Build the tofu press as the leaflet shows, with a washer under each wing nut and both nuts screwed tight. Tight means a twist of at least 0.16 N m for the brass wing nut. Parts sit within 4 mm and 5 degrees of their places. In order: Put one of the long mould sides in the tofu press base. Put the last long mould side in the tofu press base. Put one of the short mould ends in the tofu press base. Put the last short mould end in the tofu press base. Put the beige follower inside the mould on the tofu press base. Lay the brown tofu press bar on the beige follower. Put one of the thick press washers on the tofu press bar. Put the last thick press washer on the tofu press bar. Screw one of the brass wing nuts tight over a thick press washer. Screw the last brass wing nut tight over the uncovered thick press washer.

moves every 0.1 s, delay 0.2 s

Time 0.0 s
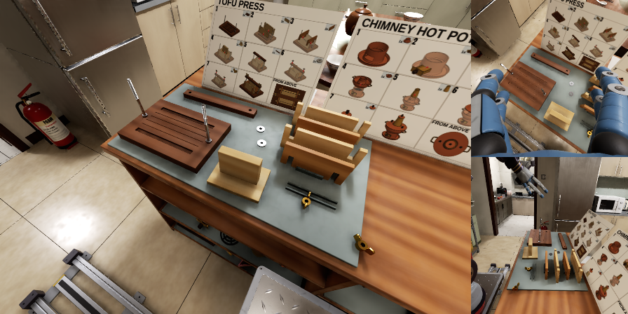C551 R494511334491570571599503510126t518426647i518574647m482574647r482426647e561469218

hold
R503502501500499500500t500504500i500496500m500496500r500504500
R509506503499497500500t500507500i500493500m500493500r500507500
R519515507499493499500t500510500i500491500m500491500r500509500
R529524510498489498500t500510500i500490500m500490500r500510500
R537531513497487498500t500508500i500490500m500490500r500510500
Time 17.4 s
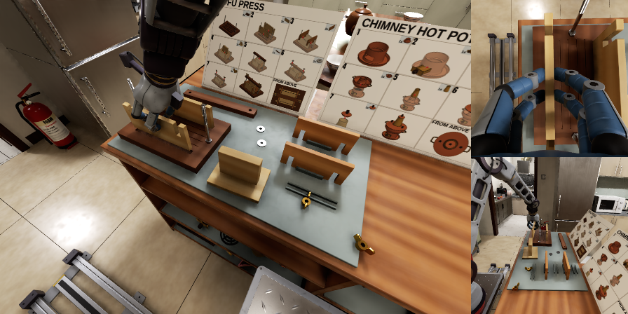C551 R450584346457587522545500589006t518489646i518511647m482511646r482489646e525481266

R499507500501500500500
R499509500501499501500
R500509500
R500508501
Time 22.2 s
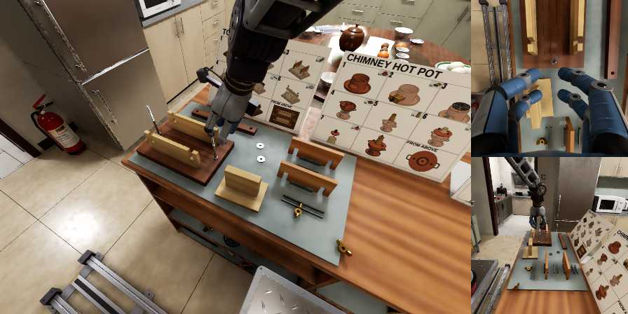C551 R496591342474595514545499589024t518480647i518520647m482520646r482481646e539476262

R554513488496500492500
R554513488496500492500
R553513488496500492500
R553513488496500492500
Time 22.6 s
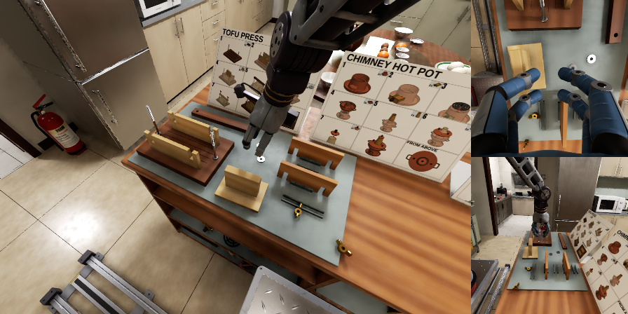C551 R521597337485599508545499589024t518480647i518520647m482520646r482481646e546475261

R553513488496500492500
R553513489496500492500
R549513490496500493500
R534514493498500495500
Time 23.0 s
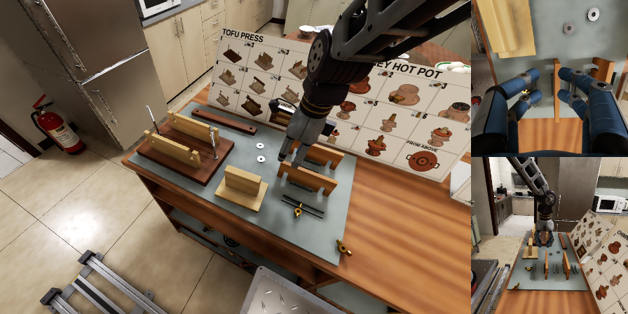C551 R541602332494600504545499589024t518480647i518520647m482520646r482481646e550475261

R517513496499500497500
R505509499
R501505500
hold
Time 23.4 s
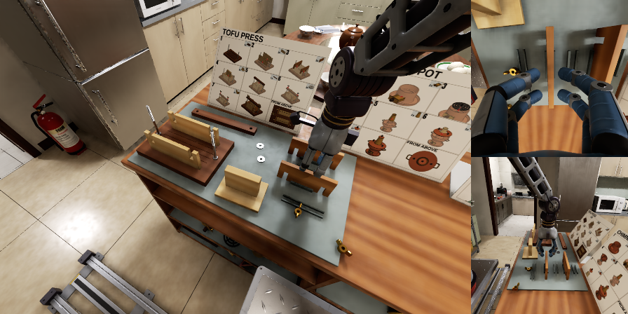C551 R553607330499600501545500589024t518480647i518520647m482520646r482481646e554476264

hold
hold
R500506502
R500512502500501500500
R500520502
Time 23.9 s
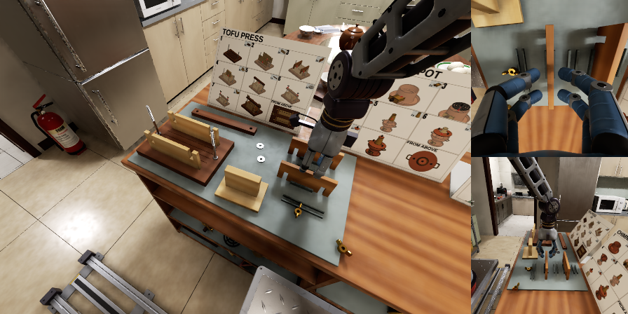C551 R553608330500600501545499589024t518480647i518520647m482520646r482481646e554476266

R500523500
R500522500
R500516499t500502500i500498500m500499500r500501500
R500510500t500505500i500495500m500496500r500504500
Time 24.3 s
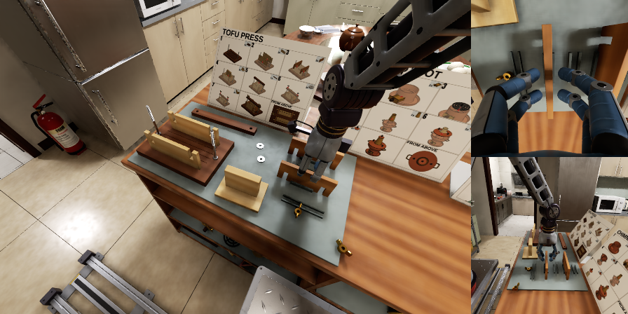C551 R553615331500600501546500589024t518480647i518520647m482520646r482481646e554479271

R500505500t500505500i500495500
Rt500505500i500495500m500496500r500504500
Rt500505500i500495500m500495500r500504500
Rt500505500i500495500r500504500
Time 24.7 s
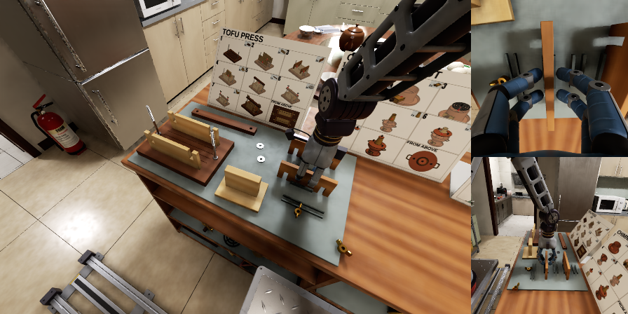C551 R553620330500600501546499589015t519485647i518516647m482517646r482484646e554480275

Rt500505500i500495500m500495500r500505500
Rt500500499i500500499m500499500r500505500
Rt500502499i500496498m500498499r500501499
R500499500t500510496i500485494m500487495r500511495
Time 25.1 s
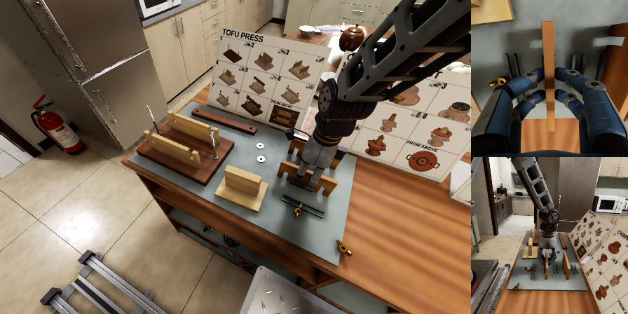C551 R553620330500600501546499589009t519488647i518513648m482513647r482488647e554480275

R500492500t500518492i500475488m500477488r500521489
R500483500t500522489i500470483m500471484r500528484
R500468500t500521489m500473485
R500457500i500471484r500527485
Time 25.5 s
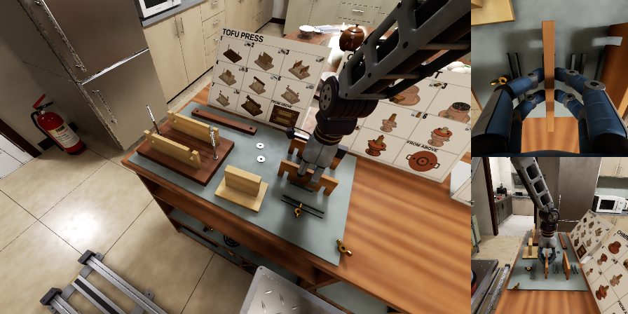C551 R553618330500600501546499589006t519489647i518512646m482511646r482489646e554480274

R498447501
R494445503499502500500
R482450507499507500500
R470459512500513500500
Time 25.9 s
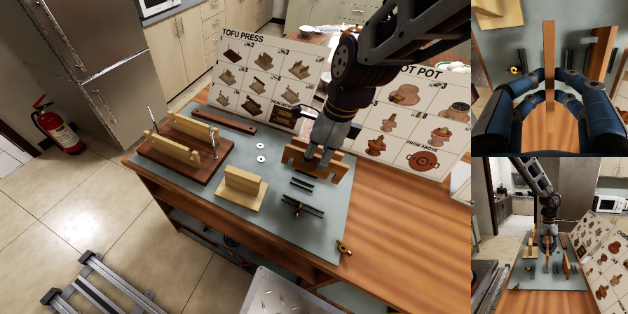C551 R553599331500600501546499589006t519490646i518511646m482511646r482489646e554475261

R459473516500517500500
R453485518500519500500
R450493520499520500500
R450493520500520500500
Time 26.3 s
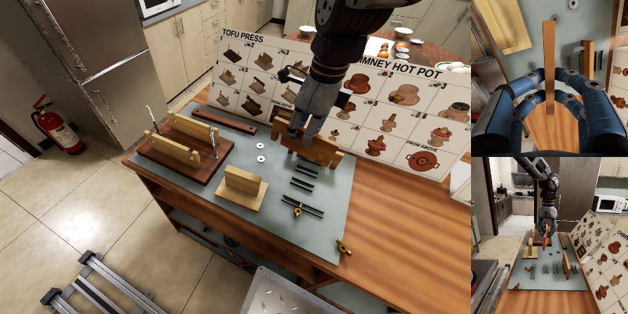C551 R539584336500600501562499578006t519490646i518511646m482511646r482489646e551472254

R450494520500520501500
R450494520500520501500
R451494520500520500500
R450493520500520500500
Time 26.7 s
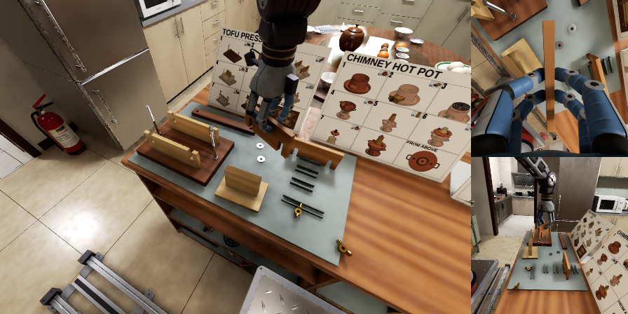C551 R518582343500600500582500557006t519490646i518511646m482511646r482489646e544475262

R450493519501520501500
R450494520501520501500
R451494519500520501500
R450494520500521500500
